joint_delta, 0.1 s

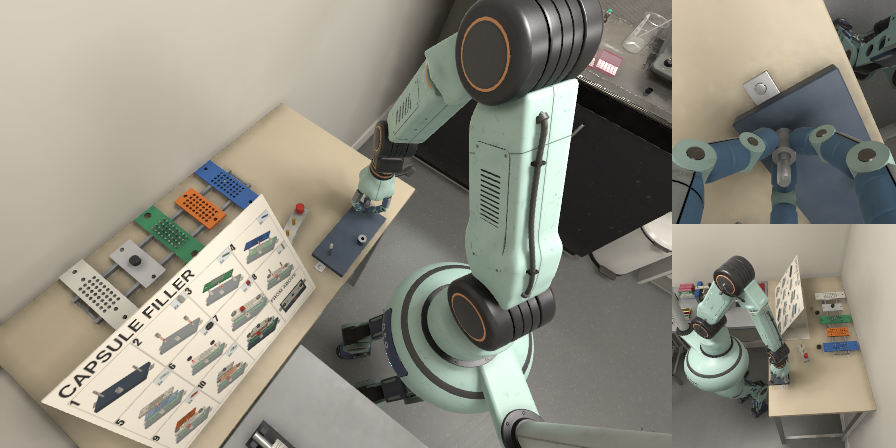R joints 76 26 134 20 21 -169, 74 -342 51, 2 1 -100, 28 96 2, 10, tips 0 -13 146, 11 6 147, -12 7 147. Torso joints 303. Base. Camera 335 93 812, -19 -45 -87, -98 17 13

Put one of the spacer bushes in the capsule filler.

R499508500508492492490t500508496i488495494m512493493 B500500500
